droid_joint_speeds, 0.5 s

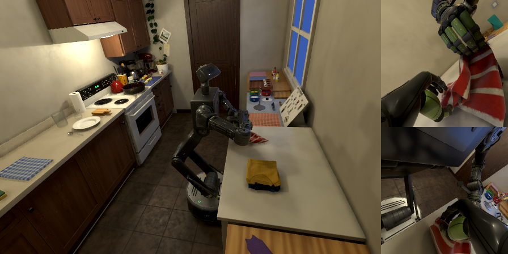R joints 80 36 -90 131 98 -58 -28, 234 -11 933, -2 -1 -100, -47 88 0, 0, tips 17 43 122, 22 59 126, 5 58 124, -13 54 122, -28 56 109. L joints -1 67 -47 137 -29 -17 72, 328 106 872, 42 -43 -80, -56 57 -60, 37, tips 15 -22 124, 21 -74 125, 4 -75 125, -13 -74 122, -28 -77 110. Torso joints 412. Base. Camera 335 -1423 1795, -27 83 -49, 96 25 -11

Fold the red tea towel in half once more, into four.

[0.00, 0.00, 0.00, 0.00, 0.00, 0.00, 0.00, 1.00, 0.000, 0.000, 0.000, 0.000, 0.000, 0.000, 0.000, 0.000, 0.000, 0.000, 0.000, 0.000, 0.000, 0.000, 0.000, -0.22, -0.13, 0.18, -0.07, -0.23, 0.10, 0.09, 0.61, 0.000, 0.004, 0.000, 0.000, 0.000, 0.000, 0.000, 0.003, 0.000, 0.000, 0.002, 0.000, 0.000, 0.000, 0.000, 0.000, 0.000, 0.000, 0.000]
